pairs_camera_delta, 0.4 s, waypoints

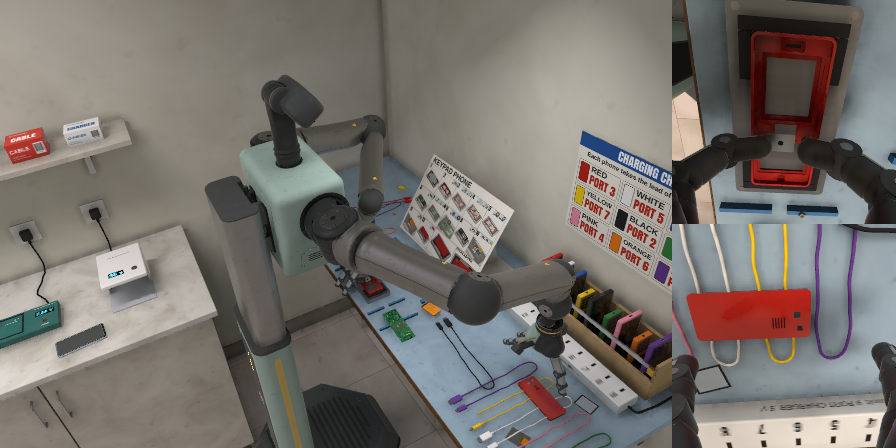R 516 364 1353, 10 80 60, -43 -51 75, 126, tips 0 -76 145, 23 103 129, 0 74 147, -23 103 129. L 105 181 1749, 11 80 60, 90 -33 28, 17, tips 0 18 129, 23 -98 133, 0 -16 131, -23 -95 135. Base. Camera 2066, -10 -80 -59

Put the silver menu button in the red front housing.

R: position x=+0 y=+0 z=+0 thumb thumb_x=+0 thumb_y=+0 thumb_z=+0 index index_x=+0 index_y=-1 index_z=+0 middle middle_x=+0 middle_y=+0 middle_z=+0 ring ring_x=+0 ring_y=-1 ring_z=+0 | L: position x=+24 y=-16 z=+1 grip=+25 thumb thumb_x=+0 thumb_y=+12 thumb_z=+0 index index_x=+0 index_y=-2 index_z=-2 middle middle_x=+0 middle_y=-17 middle_z=-1 ring ring_x=+0 ring_y=-6 ring_z=-4 | base forward=+0 left=+0 turn_left=+0.0
